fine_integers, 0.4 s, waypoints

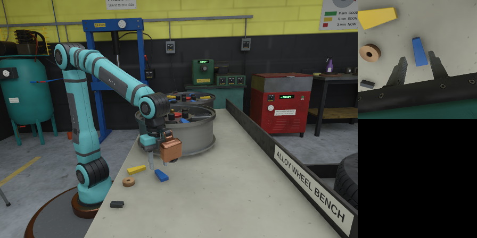R -1 -496 53, 0 0 -100, 88 -47 0, 44. Base. Camera -564 -932 435, 82 50 -28, 51 -86 -3
-106,-49597,5326,26941,16152,-95,4437,0,0,0

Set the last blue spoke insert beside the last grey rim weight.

241,-49672,1910,26905,16158,-34,4437,-12,-11,1
